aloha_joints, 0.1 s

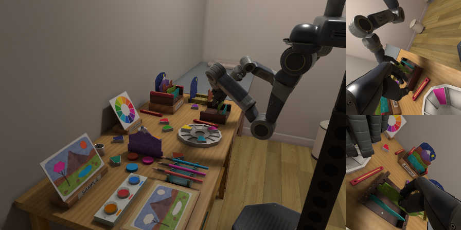R joints 30 35 -71 106 11 -87 28, 475 -67 117, 3 -13 -99, 95 31 -2, 0, tips 16 40 124, 24 54 125, 7 52 125, -10 43 56, -22 42 51. L joints -1 18 7 108 45 -108 -87, 431 101 153, 36 -11 -93, 13 99 -7, 13, tips 15 -33 125, 24 -60 125, 6 -61 126, -10 -40 66, -21 -39 59. Torso joints 620. Base. Camera -83 1232 621, 51 -76 -41, -82 -58 4
[-0.024, 0.319, 0.126, 1.891, 0.792, -1.891, -1.526, 0.14, 0.015, -0.033, 0.125, 0.024, -0.060, 0.125, 0.006, -0.061, 0.126, -0.010, -0.040, 0.066, -0.021, -0.039, 0.059, 0.531, 0.606, -1.238, 1.854, 0.188, -1.513, 0.483, 0.00, 0.016, 0.040, 0.124, 0.024, 0.054, 0.125, 0.007, 0.052, 0.125, -0.010, 0.043, 0.056, -0.022, 0.042, 0.051, 0.620, 0.000, 0.000, 0.000]

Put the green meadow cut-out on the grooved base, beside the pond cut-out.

[-0.024, 0.319, 0.126, 1.891, 0.792, -1.891, -1.527, 0.14, 0.015, -0.033, 0.125, 0.024, -0.060, 0.125, 0.006, -0.062, 0.126, -0.010, -0.040, 0.066, -0.021, -0.039, 0.059, 0.546, 0.583, -1.255, 1.843, 0.168, -1.486, 0.479, 0.00, 0.017, 0.051, 0.120, 0.023, 0.049, 0.123, 0.006, 0.045, 0.121, -0.010, 0.043, 0.056, -0.022, 0.042, 0.051, 0.620, 0.000, 0.000, 0.000]
